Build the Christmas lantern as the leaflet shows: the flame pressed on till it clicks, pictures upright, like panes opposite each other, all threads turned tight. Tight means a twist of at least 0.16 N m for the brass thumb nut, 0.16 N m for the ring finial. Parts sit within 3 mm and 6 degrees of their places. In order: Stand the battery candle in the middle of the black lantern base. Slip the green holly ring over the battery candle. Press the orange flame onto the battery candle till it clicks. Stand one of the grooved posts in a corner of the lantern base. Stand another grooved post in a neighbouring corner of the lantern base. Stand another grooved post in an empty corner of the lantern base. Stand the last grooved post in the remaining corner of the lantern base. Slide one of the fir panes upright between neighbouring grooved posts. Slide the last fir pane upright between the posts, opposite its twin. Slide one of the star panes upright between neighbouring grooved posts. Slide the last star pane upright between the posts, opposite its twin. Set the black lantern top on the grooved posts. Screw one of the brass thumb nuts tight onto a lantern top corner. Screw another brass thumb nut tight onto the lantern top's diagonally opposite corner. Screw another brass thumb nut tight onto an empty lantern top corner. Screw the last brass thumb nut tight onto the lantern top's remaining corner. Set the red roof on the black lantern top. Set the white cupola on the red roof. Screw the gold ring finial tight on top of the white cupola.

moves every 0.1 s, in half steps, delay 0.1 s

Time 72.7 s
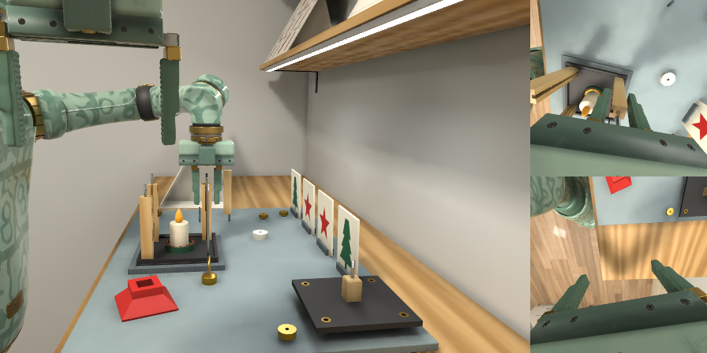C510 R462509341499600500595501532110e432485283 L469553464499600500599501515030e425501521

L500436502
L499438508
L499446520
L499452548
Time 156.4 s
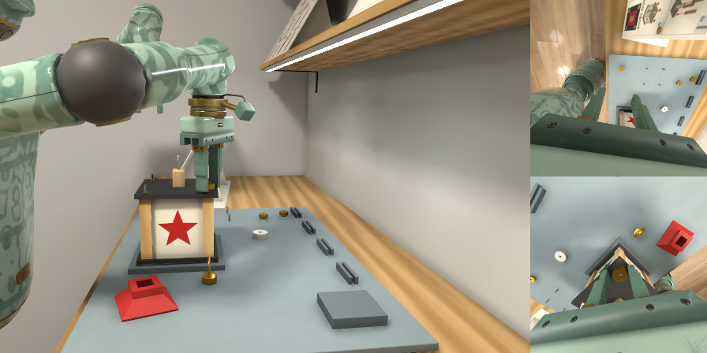C510 R473540438499600500470500405033e453494369 L426509520499600500600501497046e378482565

R498498500502390500500
R498498500502390498500
R498498500500390498500e498492500
R498498498500390500500
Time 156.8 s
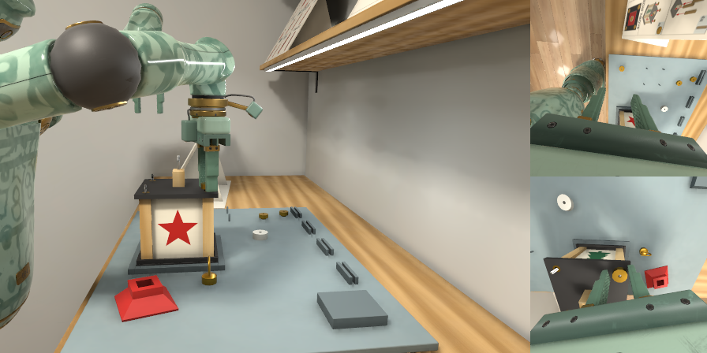C510 R473540438499600501550501413033e452490368 L426509520499600500600501497046e378482565

R500498498500390500500
R500498500500390500500
R498500500500390500500
R498498500502390500500
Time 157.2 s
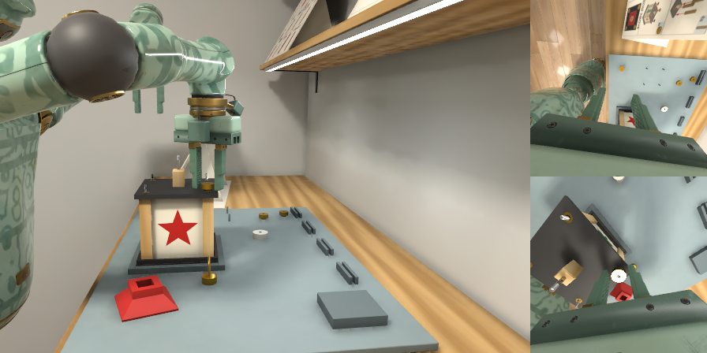C510 R473540438499600500598501478033e451487368 L426509520499600500600501497046e378482565

R498498498502388500500
R500498498500390500500
R500498500500390500500
R498498500500390500500
